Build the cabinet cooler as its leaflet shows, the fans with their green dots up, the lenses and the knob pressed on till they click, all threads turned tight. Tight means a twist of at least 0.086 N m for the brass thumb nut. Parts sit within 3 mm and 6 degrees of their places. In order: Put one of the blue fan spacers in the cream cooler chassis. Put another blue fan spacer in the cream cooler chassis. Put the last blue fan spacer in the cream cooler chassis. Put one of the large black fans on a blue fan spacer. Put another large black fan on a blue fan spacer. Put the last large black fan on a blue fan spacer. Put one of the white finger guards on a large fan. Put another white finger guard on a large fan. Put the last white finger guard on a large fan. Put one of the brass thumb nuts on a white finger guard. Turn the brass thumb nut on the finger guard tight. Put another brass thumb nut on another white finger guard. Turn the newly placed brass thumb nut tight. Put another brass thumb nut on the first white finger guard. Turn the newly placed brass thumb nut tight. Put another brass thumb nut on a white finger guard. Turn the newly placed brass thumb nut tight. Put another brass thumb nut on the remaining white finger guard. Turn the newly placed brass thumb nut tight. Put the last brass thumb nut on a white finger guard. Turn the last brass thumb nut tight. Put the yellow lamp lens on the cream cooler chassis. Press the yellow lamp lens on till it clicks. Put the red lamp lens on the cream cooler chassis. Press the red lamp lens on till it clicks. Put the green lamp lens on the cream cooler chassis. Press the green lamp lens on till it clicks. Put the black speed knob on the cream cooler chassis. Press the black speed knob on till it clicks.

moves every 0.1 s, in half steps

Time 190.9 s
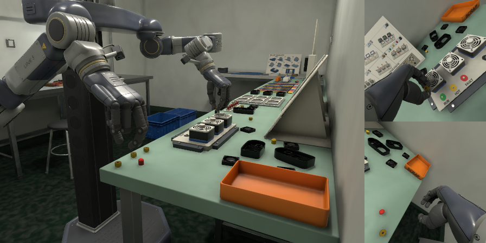C514 R472540373500600500588500453023t515528624i524566626m506566625r490540566l478539559e386530404 L532545481500600500421500562007t514465624i523444625m506441626r490457556l478458551e536485573

hold
L501498503
L499500504
L499500504
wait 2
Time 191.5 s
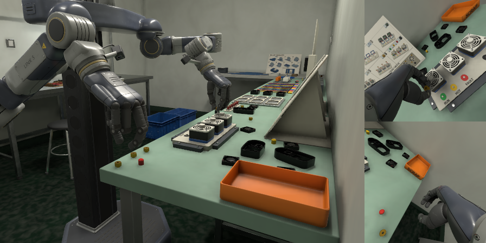C514 R472540373500600500588500453023t515528624i524566626m506566625r490540566l478539559e386530404 L532545482500600500422500562007t514465624i523444625m506441626r490457556l478458551e536485573

L499504502
L499508502
L499508502
L499506502t502491498m500507497
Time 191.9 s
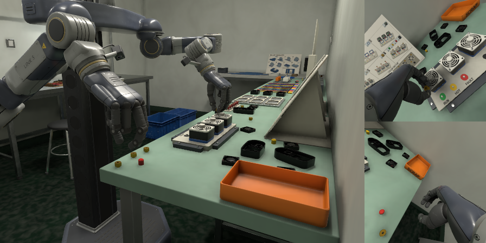C514 R472540373500600500588500453023t515528624i524566626m506566625r490540566l478539559e386530404 L533547482500600500422500562007t514465624i523444625m506441626r490457556l478458551e536486573

L499504502
hold
Lt501490497i499505499
hold
L499500502498506499500t501491497
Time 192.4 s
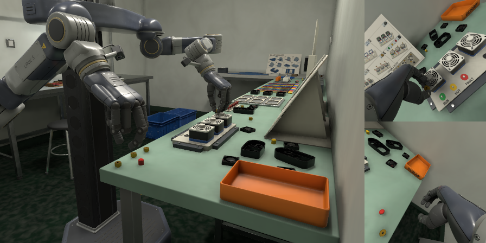C514 R472540373500600500588500453023t515528624i524566626m506566625r490540566l478539559e386530404 L533547481500600500422500562007t515465624i523444625m507442626r490457556l478458551e536486573

L499500502500534500500t501492497i499504498
L498502503502566501500t501492498m499506498e482480551
L499500504500576500500i500503499e480470551
L499500504500572500500t501490497i499504498m499506497
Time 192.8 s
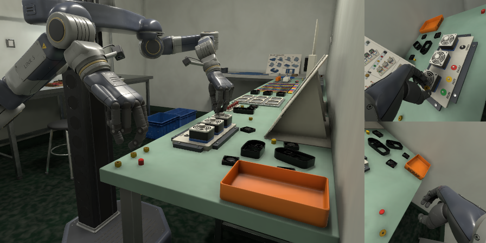C514 R472540373500600500588500453023t515528624i524566626m506566625r490540566l478539559e386530403 L533547482500600501458499591007t516465624i524444625m506443626r490457556l478458551e533483582

L499500504500568500500t500488496i499506498m500507496
L501500503497568501500
L501500503497568501500i499507498m500507497e502564501
L501500503500570500500t499487496e505580489
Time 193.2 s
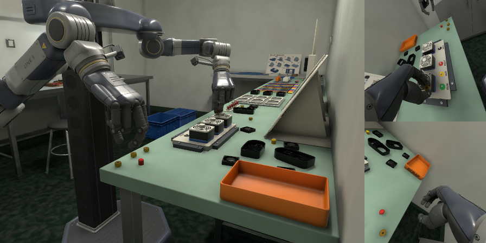C514 R472540373500600500588500453023t515528624i524566626m506566625r490540566l478539559e386530403 L533547482500600500509500600006t516465624i524444625m506443625r490457556l478458551e532490585

L501500503500580500500
L501500503500592500500
L502500501501600498500e522522425
L502500501501604498500t499489496
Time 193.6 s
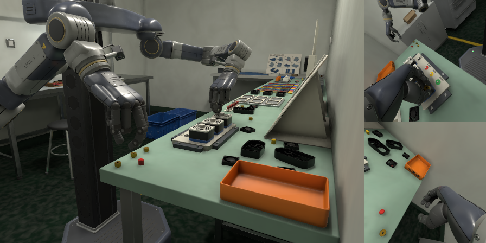C514 R472540373500600500588500453023t515528624i524566626m506566625r490540566l478539559e386530404 L533547482500600500571500570006t516464624i524444625m506443625r490457556l478458551e535501574

L502500501500604500500e520492400
L500500500500602500500t499490497i498506498m500506498
L500500500499602497500e507480394
L500500500501604498500e499468395
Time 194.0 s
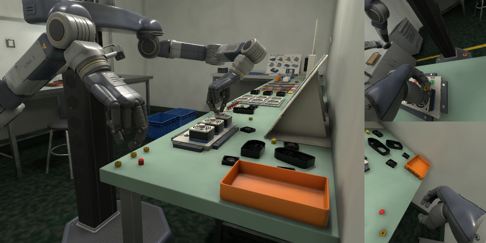C514 R472540373500600500588500453023t515528624i524566626m506566625r490540566l478539559e386530404 L533547482499600499600501499007t515465624i523444625m506443625r490457556l478458551e538499553

L500500500501580498500i499505498e496458420
L500500500501538498500
Lt498490497m500504498
Lt498491497i499504498
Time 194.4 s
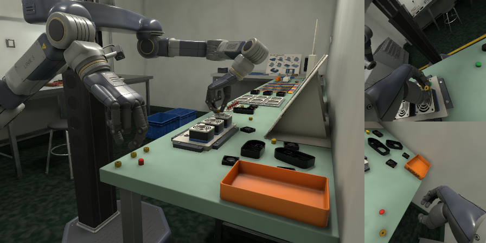C514 R472540373500600500588500453023t515528624i524566626m506566625r490540566l478539559e386530404 L533547482499600500596501472007t516465624i523444625m506443625r490457556l478458551e537494543

hold
L500500500499500497500t499495499i500502499m500502499
Lt501500500i500501500m500501500
Lt500502500i500499500m500499500
Lt500503500i499498500m500498500
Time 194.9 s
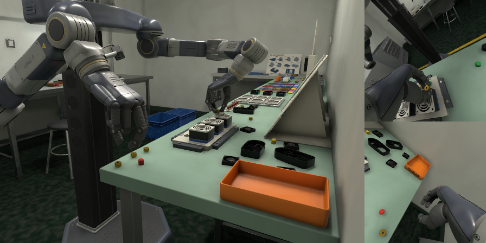C514 R472540373500600500588500453023t515528624i524566626m506566625r490540566l478539559e386530404 L533547482500600500596500472009t516467625i524443625m506442626r490457556l478458551e537494542

Lt499504500i500496500m500496500
Li500497500
Li500498500
L498498503
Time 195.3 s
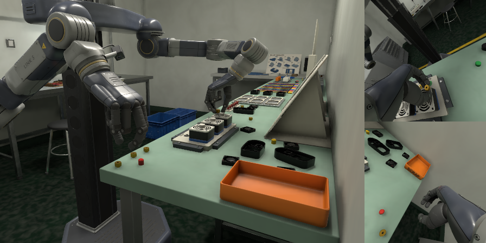C514 R472540373500600500588500453023t515528624i524566626m506566625r490540566l478539559e386530404 L533547481500600500596500472016t515470625i524439625m506438626r490457556l478458551e537494542

L499498504500476500500
L499498504500430500500t500499500i500499500m500499500r500500503l501502502e506512562
L499500504498400499500r500500504l501502505e504512597
L499498504498392499500r500501504l500501504
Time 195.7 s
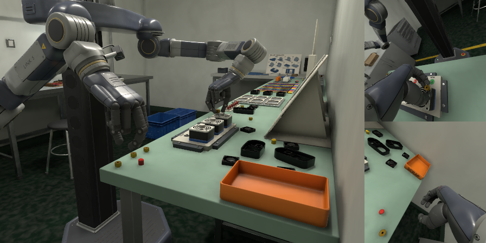C514 R472540373500600500588500453023t515528624i524566626m506566625r490540566l478539559e386530404 L533547481501600500599499517017t515470625i523438625m506438626r490457559l479460553e538495555

L499498504500390500500r500503504l500501503e489506609
L498498503499390502500r500502505l500500502e482494604
L498496503497392501500r500502503
L498496503498398499500r500500502l501500502e478458575
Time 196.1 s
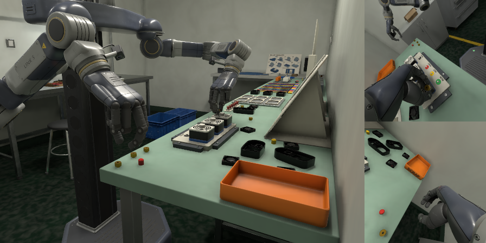C514 R472540373500600500588500453023t515528624i524566626m506566625r490540566l478539559e386530404 L533547482500600501554499584017t515469625i523438625m506437626r490460564l478461557e535494577

L498498503498408499500r500500502e481424550
L499500502498422499500l500500502
L497500501498432499500l500500502
L496498502498436499500e493456500
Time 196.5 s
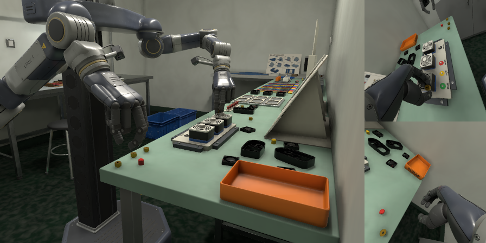C514 R472540373500600500588500453023t515528624i524566626m506566625r490540566l478539559e386530404 L533547482500600501495499600017t515469625i523438625m506437626r490460566l478461559e531478583

L496500502497438501500e499498497
L497498501499436502500e508526491
L499498502500434500500
L500498500501426498500
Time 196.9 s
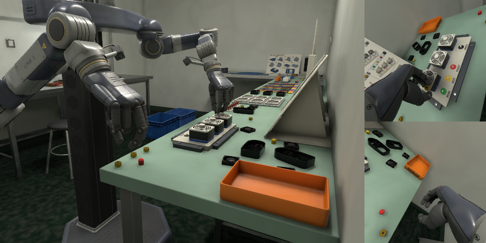C514 R472540373500600500588500453023t515528624i524566626m506566625r490540566l478539559e386530403 L533547482500600500449499586017t515469625i523438625m506437626r490460566l478461559e532479581

L500498500499414497500
L498498499498406499500
L498500499500398500500e521510384
L500500500500392500500
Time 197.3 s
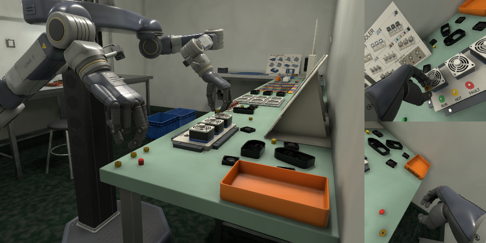C514 R472540373500600500588500453023t515528624i524566626m506566625r490540566l478539559e386530403 L533547482500600499409500542017t515469625i523438625m506437626r490460566l478461559e537481563

L499500502501390498500e503508379
L496500502503400499500e491478392
L496498502503440499500e489472434
L498498503
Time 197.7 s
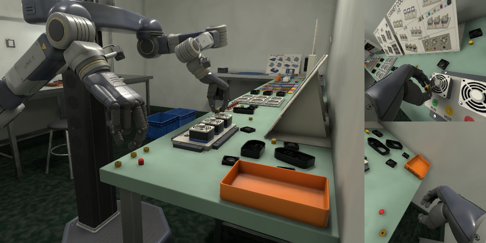C514 R472540372500600500588500453023t515528624i524566626m506566625r490540566l478539559e386530404 L533547481501600500406501467017t515469625i523438625m506437626r490460566l478461559e537479542

hold
hold
hold
hold
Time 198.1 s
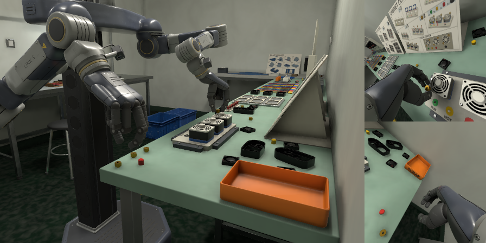C514 R472540373500600500588500453023t515528624i524566626m506566625r490540566l478539559e386530404 L533547482501600500406501466017t515469625i523438625m506437626r490460566l478461559e536479542

Le498490499
L499500504t500495500i500504500m500505500
Lt500494500m500506500
Li500505500
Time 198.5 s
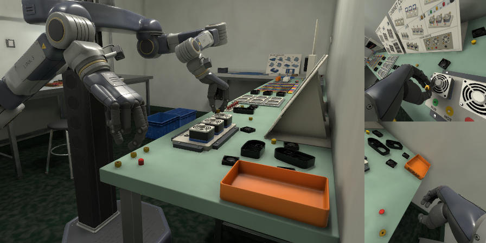C514 R472540373500600500588500453023t515528624i524566626m506566625r490540566l478539559e386530404 L533547482501600500406501466011t516467625i523440625m506441626r490460566l478461559e536478542

Lt500497499i500500499m500501499
Lt500492497i500502499m500503498r500500498l501500499
Lt501487495i499504498m500505497r500500497l501500497
L499500502500506500500t501487495i499506498e501494506
L501498503500546500500m500505497r500500497l501500497e501480537
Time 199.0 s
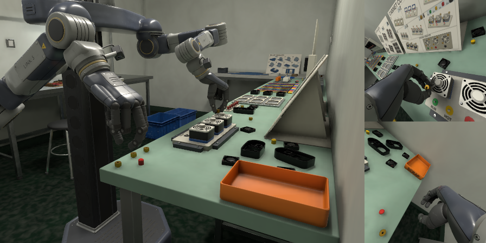C514 R472540373500600500588500453023t515528624i524566626m506566625r490540566l478539559e386530403 L533547482500600500405500468007t516464624i524441625m506442625r490460563l479461557e536477542

L501498503499588502500t500487496i499506498m499506497r500500497l501500498
L501498503499606502500t500492498i499504499m500504498l500500498e499478608
L501498503500606500500t500490497i499505499r500500497l500500498
L499498504498596499500t501488496m500505498l500500498e484492605
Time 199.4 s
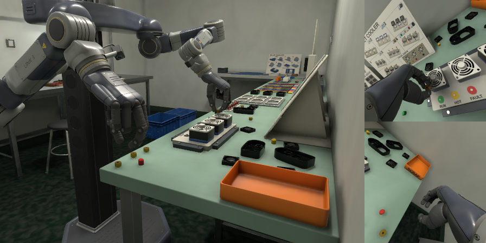C514 R472540373500600500588500453023t515528624i524566626m506566625r490540566l478539559e386530404 L533547482500600501408500540008t516465624i523441625m506443625r490460560l479461555e536473563

L499498502498584499500t501487496i499506498r500499497l500499498
L499498502500578500500m499506498l500499498e484516576
L499498502499572502500r500499498e486526563
L499498502499566502500r500499498l500499499
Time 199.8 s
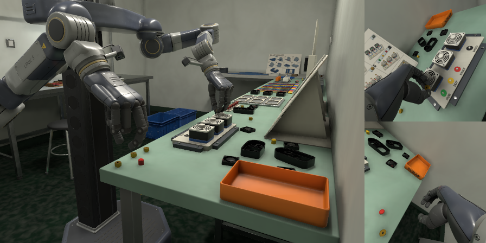C514 R472540373500600500588500453023t515528624i524566626m506566625r490540566l478539559e386530404 L533547482500600501447499585007t516464624i524442625m506443625r490459558l479460552e532475580

L499498502500564500500
L499498502500564500500
L499498502500564500500r499498499l500499499e502538516
L499500502500562500500
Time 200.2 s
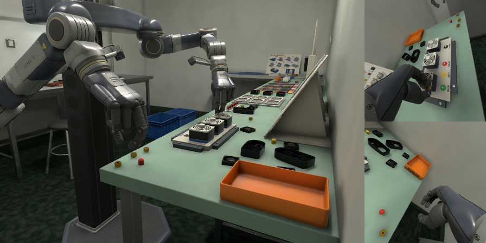C514 R472540373500600500588500453023t515528624i524566626m506566625r490540566l478539559e386530404 L533547482500600501493499600007t516464624i524442625m506443625r490458556l478459551e531480584

L499498502500568500500e511562488
L499498502500580500500
L499498502500590500500e518556452
L499498502500598500500
